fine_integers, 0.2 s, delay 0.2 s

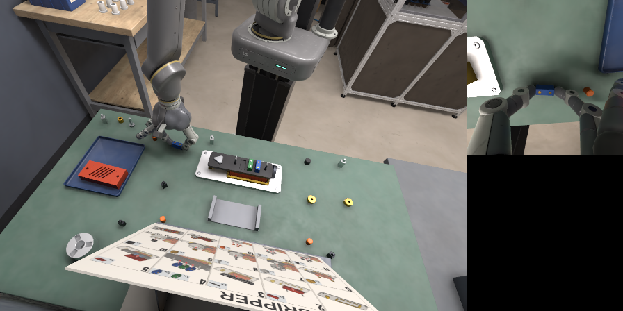R 445 -127 27, 0 0 -100, 16 -99 0, 34, tips 0 -30 176, 30 124 157, 0 27 178, -30 124 157. Base. Camera 817 231 641, -56 -22 -80, -47 88 9
44549,-12706,2686,-31291,-2571,17,3397,0,-2993,17560,3034,12445,15725,0,2734,17783,-3035,12390,15748,0,0,0

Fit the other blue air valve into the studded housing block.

44552,-12701,2692,-31291,-2573,17,1571,0,-1645,17142,3034,11641,16365,0,606,17044,-3034,11646,16335,2,-1,-2
